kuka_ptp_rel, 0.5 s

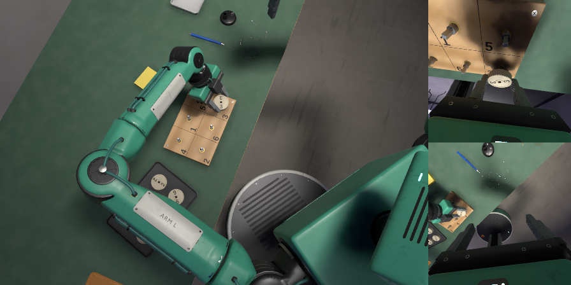R joints 118 38 -94 93 -67 101 -123, 578 -188 334, 0 0 -100, 0 -100 0, 110. L joints 96 24 -109 88 127 -75 84, 539 42 64, -44 -24 -87, 50 -86 -1, 49. Torso joints 552. Camera 264 245 978, 18 -12 -98, -55 -83 0

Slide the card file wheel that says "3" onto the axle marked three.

R: PTP_REL {A1 -0.09, A2 0.02, A3 -0.05, A4 0.09, A5 -0.07, A6 -0.11, A7 0.03}
L: PTP_REL {A1 -0.58, A2 -0.39, A3 -1.28, A4 -0.40, A5 -0.09, A6 1.32, A7 -0.84}
L: GRIP(38.9)
SET_torso({t1 1.2})
